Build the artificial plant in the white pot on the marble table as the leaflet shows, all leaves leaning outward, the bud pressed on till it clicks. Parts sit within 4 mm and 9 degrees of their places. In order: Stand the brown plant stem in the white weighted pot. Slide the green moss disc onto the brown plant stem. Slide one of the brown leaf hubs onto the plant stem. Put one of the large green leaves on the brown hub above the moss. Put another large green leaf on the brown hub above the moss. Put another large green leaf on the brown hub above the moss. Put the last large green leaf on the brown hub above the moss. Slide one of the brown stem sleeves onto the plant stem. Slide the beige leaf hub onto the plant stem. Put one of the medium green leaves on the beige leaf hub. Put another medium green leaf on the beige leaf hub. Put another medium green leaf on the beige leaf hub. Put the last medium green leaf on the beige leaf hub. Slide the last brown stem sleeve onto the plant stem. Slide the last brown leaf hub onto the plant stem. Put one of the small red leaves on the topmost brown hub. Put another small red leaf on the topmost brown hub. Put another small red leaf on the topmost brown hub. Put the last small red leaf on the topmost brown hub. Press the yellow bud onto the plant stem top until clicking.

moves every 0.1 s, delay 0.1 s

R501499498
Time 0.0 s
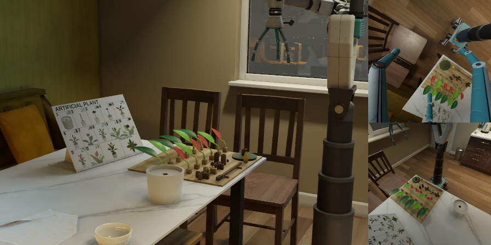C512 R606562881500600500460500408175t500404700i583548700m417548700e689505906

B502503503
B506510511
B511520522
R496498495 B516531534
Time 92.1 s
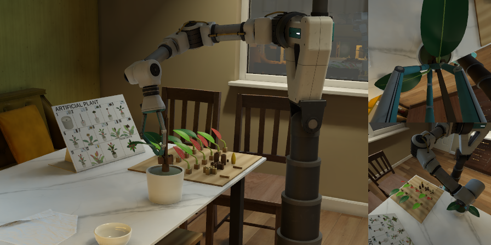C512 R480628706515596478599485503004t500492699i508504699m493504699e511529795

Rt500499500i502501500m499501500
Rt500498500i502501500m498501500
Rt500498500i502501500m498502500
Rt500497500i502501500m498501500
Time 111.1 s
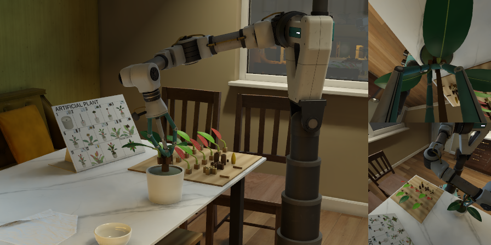C512 R487628704525596508495493600004t500493699i508505699m493504699e506543777

Rt500499500i501501500m499501500
Rt500498499i502501500m498501499
Rt500497500i502501500m498501500
Ri503501500m498501500
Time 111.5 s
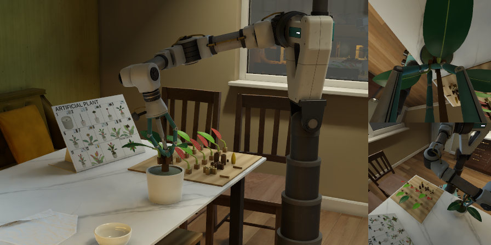C512 R487628704525596508495493600009t500489699i510506699m491506699e506543777

Rt500499500i503502500
R501496499
R500492499500501501500
R498487498
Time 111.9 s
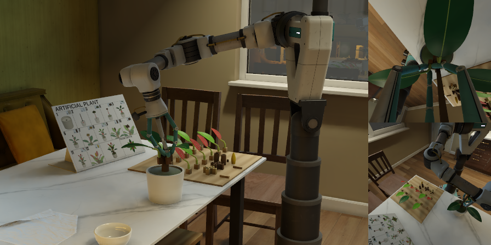C512 R487627704525596508495493600012t500488699i512506698m490506699e506543778

R497484498
R495482495500499500500i499500500
R492480491t500499500i498499500
R488475486t500498500i499499500m499501500
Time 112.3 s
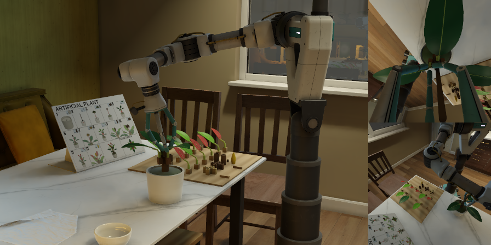C512 R486622703525597508495493600013t500488699i512507699m490506699e506541778

R484469480t500498500i500500501m498501500
R476461478500499500500
R468455480500498500500t500499500
R460452489499497499500
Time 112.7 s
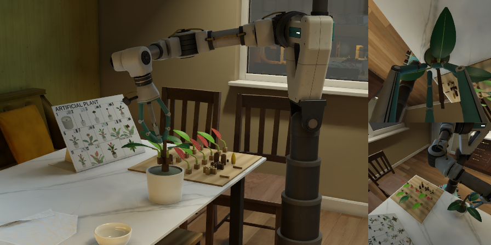C512 R479612697525596508494493600015t500486699i512507699m488507699e503537771

R454453502499496499500
R452458518499495499500
R452465532499494499500i501500500
R455474545499494499500
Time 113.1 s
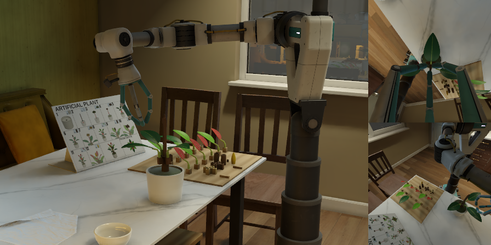C512 R463597698526596508489495599016t500486699i512507700m488507699e501528762

R460483554499494500500
R467490560499494500500
R474497565499494500500
R481503567499494499500
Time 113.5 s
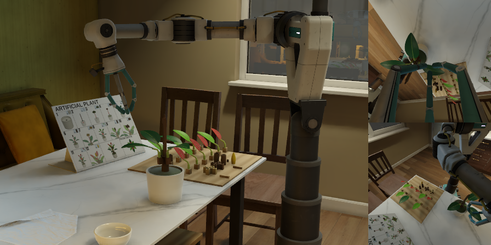C512 R448591720527596508481497598016t500486699i513507700m488507699e501522767

R488508569499494499500
R496513568499494499500
R503516568499495499500
R509519567499495499500
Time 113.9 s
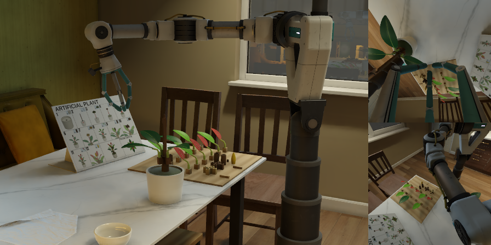C512 R445595743528596508474499597016t500486699i513507700m488507699e504524780

R515522565499495499500
R520524563499494499500
R525525560499494499500
R529527558499495499500
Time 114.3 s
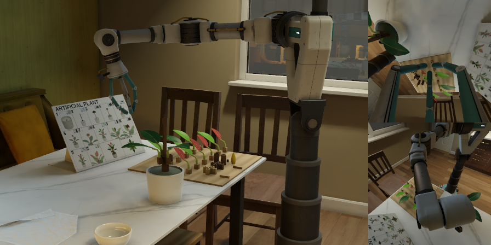C512 R451604766528595509468501595016t500486699i513507700m488507699e511527797

R532528556499495499500
R535529555499495499500
R538530553499495499500
R540530551499495499500
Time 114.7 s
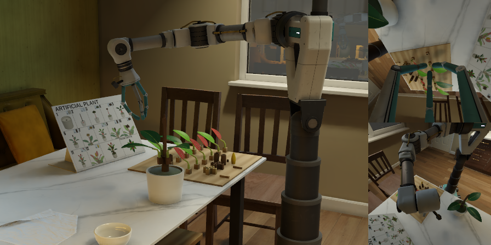C512 R460613783529595509463502593016t500486699i513507700m488507699e519530809

R542530548499495499500
R543531547499495498500
R544531546499495498500
R545532545498495498500
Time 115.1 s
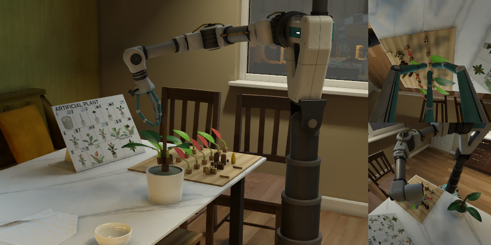C512 R474624800530595510458504591016t500486699i513507700m488507699e532533823

R545532544498494499500
R546533543498494499500
R547533542499495499500
R545533540499496499500
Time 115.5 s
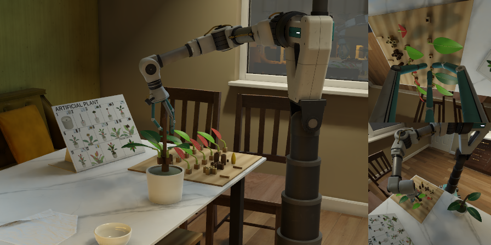C512 R491637817530595510451507587016t500486699i513507700m488507699e548534834

R541530537499496499500
R533526530
R525521523
R516515515
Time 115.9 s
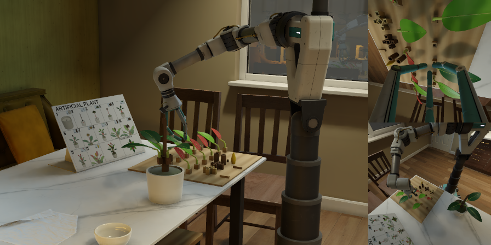C512 R503647829531595510448508585016t500486699i513507700m488507699e557535839

hold
hold
R502499500
hold
hold
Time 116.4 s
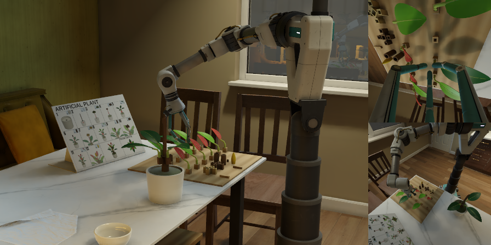C512 R504649831531595510448508585016t500486699i513507700m488507699e558535839

R500506499501499499500
R500513499e488506494
R499518500501499499500
R499518502501499499500
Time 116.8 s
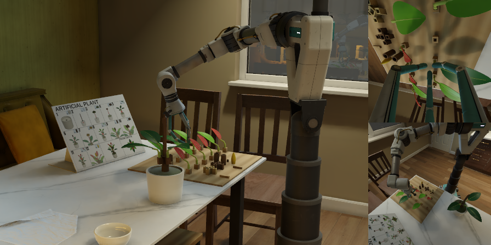C512 R505651831532594511448508585016t500486699i513507700m488507699e557536838

R500516503
R501514504
R501512504
R501510504500500501500
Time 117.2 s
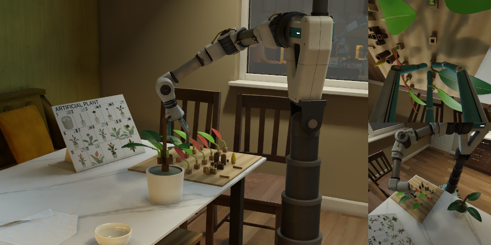C512 R504658833533594512447508585016t500486699i513507700m488507699e553539836

R501506503
R501503501
hold
hold
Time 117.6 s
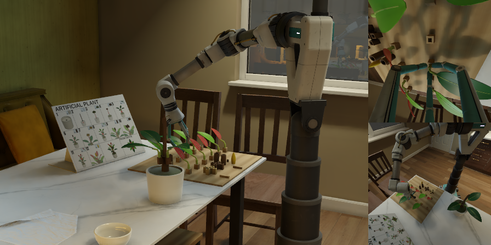C512 R504661834532594512447508584016t500486699i513507700m488507699e553539836

hold
Rt500504500i495498500m504498500
hold
Rt500504500i495498500m504498500
Rt500504500i496497500m504498500
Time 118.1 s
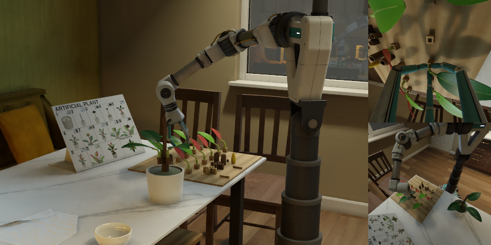C512 R504661834532594512447508584008t500489699i509505700m491506699e553539836

Rt500504500i499499500m504497500
Rt500502499i496498498m503498499
Rt500505497i491495495m508495496
Rt500509496i486492494m512493494
R501497499i488493495
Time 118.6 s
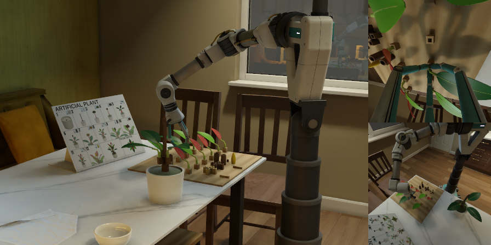C512 R504661834532594512447508584005t500491699i507505699m493504699e553539836

R501495499t500507498i491494497m508495497
R501491499t500506498i494494497m506496497
R501488499
R501484499i494494497
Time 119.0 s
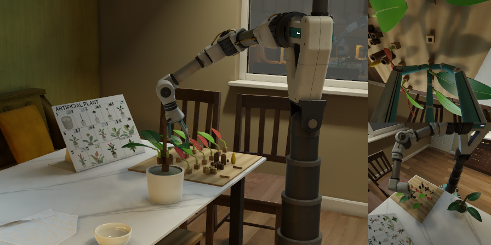C512 R504659834532594512447508584004t500491699i507505699m493504699e554539836

R501482499
R501482499
R501485498
R501489499
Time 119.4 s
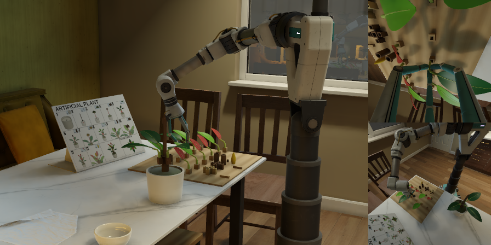C512 R504654834532594512447508584004t500491699i507505699m493504699e555537837

R501493499
hold
hold
hold
R501489497500501500500t500507498i492492497m509496497
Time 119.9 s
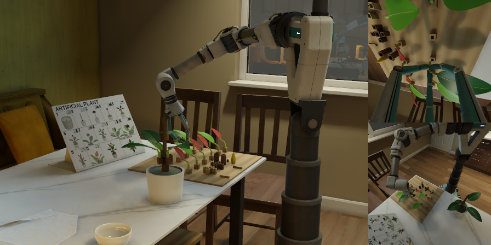C512 R504652834532594512447508584004t500491699i507505699m493504699e556536838

R500480494501503501500i492492496m509495496
R498470486502508502500
R497466479502513503500i491492496
R495465472502518503500t500508497m508495497
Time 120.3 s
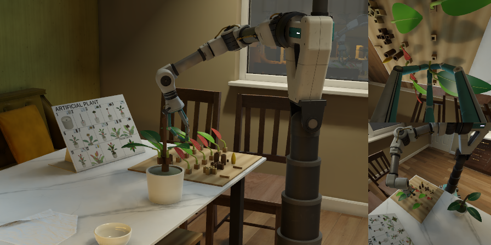C512 R503645830531594511453505588004t500491699i507504699m493504698e558533839

R495466468503521504500
R494469464503523504500
R493470461503524504500
R493473459503524503500
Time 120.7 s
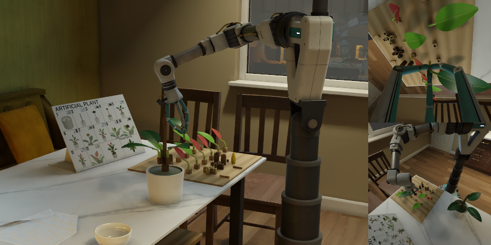C512 R500634819529596506477501597004t500491698i507504699m494504699e559531840

R492474457502524503500
R492476456502524502500
R492477455502524502500
R492478454502524502500e487498494
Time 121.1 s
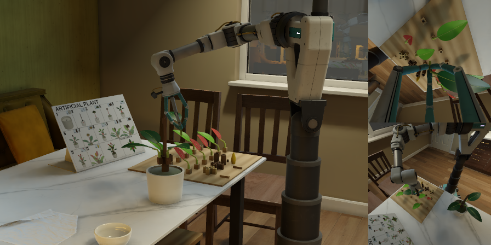C512 R498627806527596501502498600004t500491698i507504699m494504699e557530839

R492479454502524502500e487496494
R492480453502524502500
R492481452501524501500
R492482452501524501500
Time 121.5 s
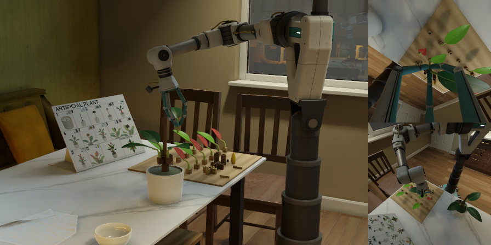C512 R494620788524597496533496594004t500491698i507504699m494504699e551530836

R492483452501524501500
R493484452501524501500
R493485452501524500500
R493486451501524500500
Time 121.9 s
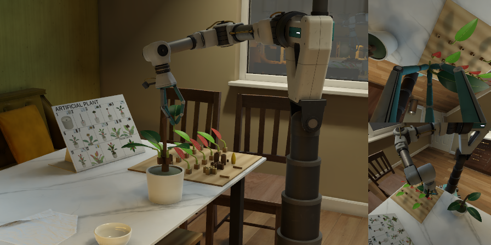C512 R491614771521597491558495581003t500491698i507504699m494504699e545530832

R494488451501524500500
R494489450500524500500
R494490450500524499500e479500484
R494491451500524499500
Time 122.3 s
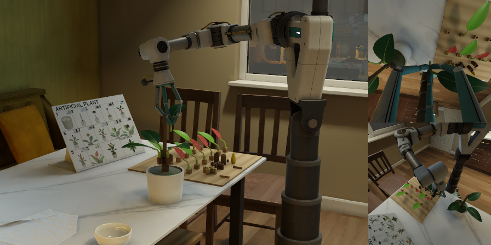C512 R488611754518597486579494562003t500491698i507504699m494504699e537531827

R495493451500524498500
R496495451500524498500
R498497452499524498500
R498500453499524498500
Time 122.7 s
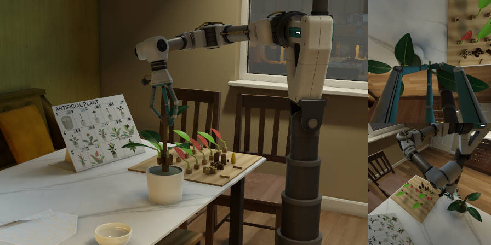C512 R486609740516597482591492540003t500491698i507504699m494504699e531531822

R500502454499523498500
R502507455499521498500
R504513457499518498500
R507520462499512498500
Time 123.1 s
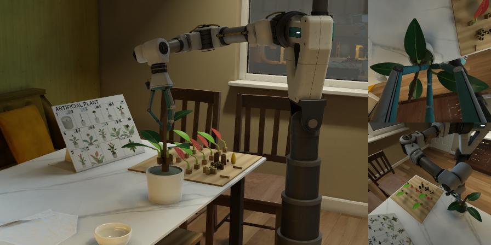C512 R486612722513596477599490513003t500491698i507504699m494504699e524535814

R509524469500507499500
R510521478
R507515484
R505509490
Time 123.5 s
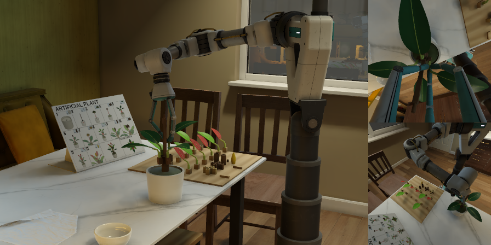C512 R488618714513596476599488507003t500491698i507504699m494504699e521538809

R503505494e498501497
R502502497e500498501
hold
hold
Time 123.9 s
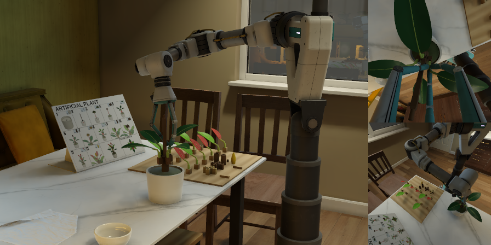C512 R489621712513596476599489507003t500491698i507504699m494504699e520539808

hold
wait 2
R500500499501500499500
R499501498502501498500
R499503498t500507498i491491496m508496497
